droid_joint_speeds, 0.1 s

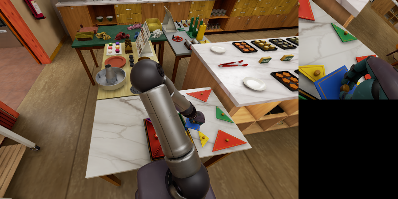R joints -23 48 -48 126 -17 9 95, 382 -216 108, 1 -1 -100, 3 -100 1, 9, tips 16 33 124, 23 58 125, 6 56 125, -10 41 57, -21 40 52. Torso joints 723. Base. Camera 19 142 825, 64 -10 -76, -16 -99 0

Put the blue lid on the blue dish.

[-0.52, -0.13, 0.14, 0.03, 0.22, 0.73, 0.73, 1.00, -0.006, 0.000, -0.010, 0.000, 0.000, 0.000, 0.000, 0.000, 0.000, 0.000, 0.000, 0.000, 0.000, 0.000, 0.000, 0.001, 0.000, 0.000, 0.00]
